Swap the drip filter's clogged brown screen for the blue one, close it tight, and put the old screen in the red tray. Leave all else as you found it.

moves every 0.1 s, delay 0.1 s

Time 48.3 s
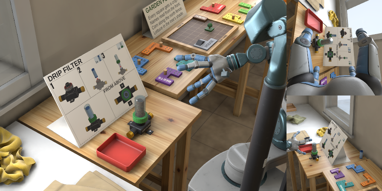C537 R539716564407536492476457587160t500407658i593500658m500593658r407500658e625664521

hold
R500498500
R500492500e500492500
R500483500e500483500
R500477500e500478499
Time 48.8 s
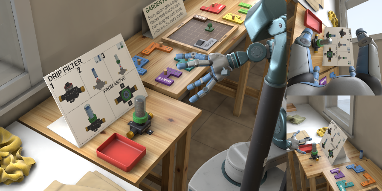C537 R539714564407535492476457587160t500407658i593500658m500593658r407500658e625663521

R500475500e500479498
R500476500e500480498
R500479500e500480500
R500480500e500479501
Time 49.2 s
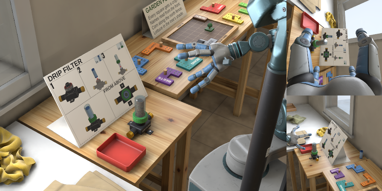C537 R539702564407536492476457587160t500407658i593500658m500593658r407500658e625651520

R500480500e500479501
R500480500e500479501
R500483500e500479502
R500489500e500483503
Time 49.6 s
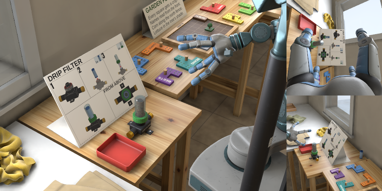C537 R539694564407536492476457587160t500407658i593500658m500593658r407500658e625642520

hold
hold
hold
hold
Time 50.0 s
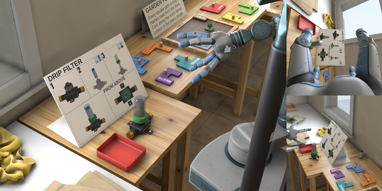C537 R539693564407536492476457587160t500407658i593500658m500593658r407500658e625640521

hold
B500500497
B502500485
B505500467
R500500501 B507500451
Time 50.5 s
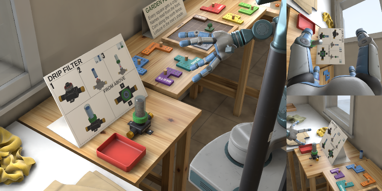C537 R542693567407536497481457588160t500407658i593500658m500593658r407500658e626640520

B508500442
B508500440
B508500446
B506500458
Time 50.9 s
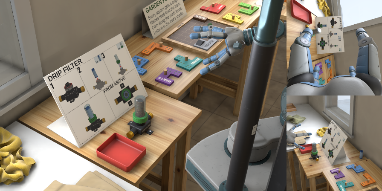C537 R554693579407536513496457590160t500407658i593500658m500593658r407500658e629640518

B504500475
B504500494
B514500511
B529501523
